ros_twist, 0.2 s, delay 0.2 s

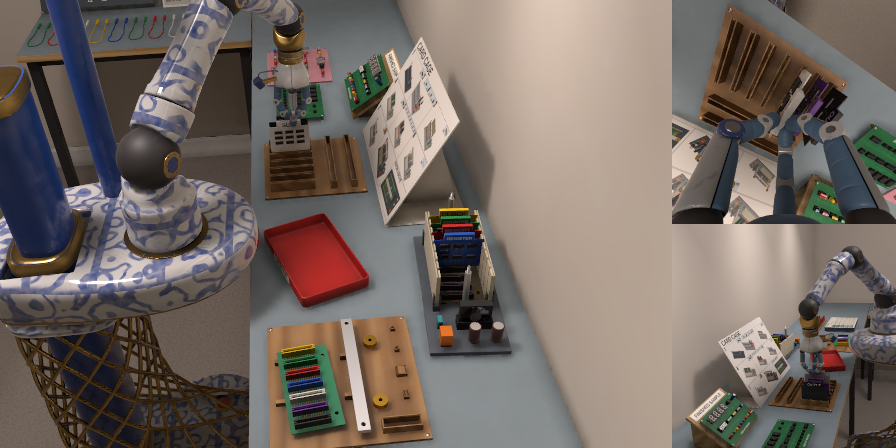R 320 461 121, -3 -10 -99, 0 100 -10, 5, tips 0 -13 146, 7 6 145, -7 6 145. Base. Camera 320 -1063 1003, 5 78 -63, 100 -9 -3

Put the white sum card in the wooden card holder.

twist: {linear: {x: 0.001, y: -0.005, z: -0.028}, angular: {x: 0.00, y: 0.00, z: 0.00}}
gripper: {position: 0.000}
thumb: {thumb_x: 0.000, thumb_y: 0.000, thumb_z: 0.000}
index: {index_x: 0.000, index_y: 0.000, index_z: 0.000}
middle: {middle_x: 0.000, middle_y: 0.000, middle_z: 0.000}
cmd_vel: {linear: {x: 0.000, y: 0.000}, angular: {z: 0.00}}
